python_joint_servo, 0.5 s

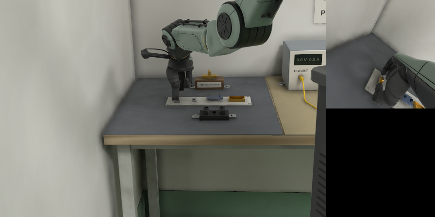R joints -6 31 53 -23 -54 40, 774 30 835, 0 0 -100, 91 -42 0, 18, tips 22 31 129, 23 82 131, 8 52 90, -13 48 80. Torso joints 748. Camera -588 501 1300, 90 -28 -33, -31 -95 -5
arm.servo_j([-0.111, 0.543, 0.932, -0.397, -0.943, 0.696])
arm.gripper.move(0.018)
arm.move_thumb(0.022, 0.031, 0.129)
arm.move_index(0.023, 0.082, 0.131)
arm.move_middle(0.008, 0.052, 0.090)
arm.move_ring(-0.013, 0.048, 0.080)
torso.move(0.748)

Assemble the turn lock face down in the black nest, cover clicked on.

arm.servo_j([-0.111, 0.544, 0.931, -0.397, -0.943, 0.696])
arm.gripper.move(0.009)
arm.move_thumb(0.022, 0.034, 0.129)
arm.move_index(0.024, 0.076, 0.131)
